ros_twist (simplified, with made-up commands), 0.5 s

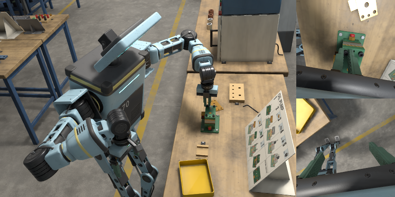R 340 -360 321, 0 0 -100, 0 -100 0, 110. L 368 339 112, 0 0 -100, 97 25 0, 12. Base. Camera 910 -943 1196, -48 65 -59, 85 52 -11

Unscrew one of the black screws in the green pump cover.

right_twist: {linear: {x: 0.000, y: 0.000, z: 0.000}, angular: {x: 0.00, y: 0.00, z: 0.00}}
right_gripper: {position: 0.110}
left_twist: {linear: {x: 0.000, y: 0.000, z: 0.000}, angular: {x: -0.01, y: 0.01, z: -1.62}}
left_gripper: {position: 0.027}
cmd_vel: {linear: {x: 0.000, y: 0.000}, angular: {z: 0.000}}
